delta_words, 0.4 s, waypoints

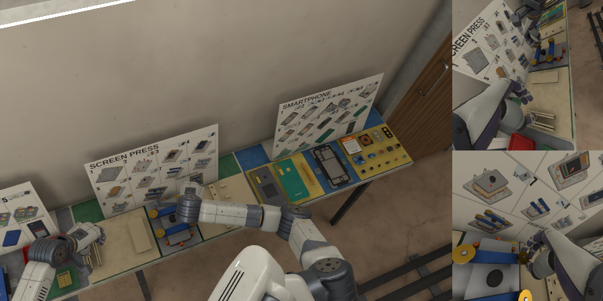R -22 1344 590, 1 100 1, 3 -1 100, 7, tips 3 38 121, 25 63 126, 5 56 123, -10 43 56, -22 42 51. L -293 1285 407, 0 100 0, -52 0 -85, 26, tips 15 -26 124, 24 -68 125, 7 -67 125, -10 -41 66, -21 -39 59. Base. Camera 1404, 7 86 51, 100 -8 0

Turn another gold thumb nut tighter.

R left 1 tipaway 0 close 7t513508499i497491497m501499500r500500500l500500500 L left 1 tipaway 0 close 1t500500500i500500500m500500500r500500500l500500500 B500500500
